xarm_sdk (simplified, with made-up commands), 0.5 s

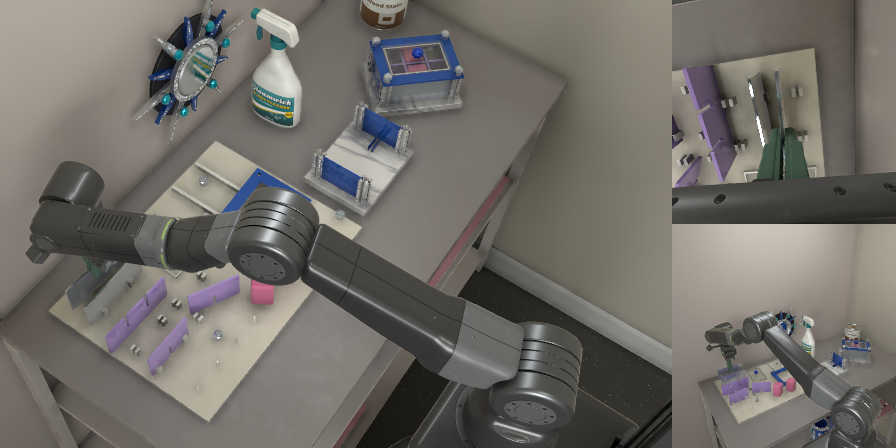R 777 178 100, 0 0 -100, 100 -4 0, 2. Base. Camera 78 642 1445, 26 -49 -83, -82 -57 8
arm.set_servo_cartesian([776.6, 177.9, 100.2, -179.9, 0.0, 87.5])
arm.set_gripper_position(17)
base.move(0.0, 0.0, 0.0)

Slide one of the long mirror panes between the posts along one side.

arm.set_servo_cartesian([748.5, 122.7, 191.1, -179.8, 0.3, 87.7])
arm.set_gripper_position(2)
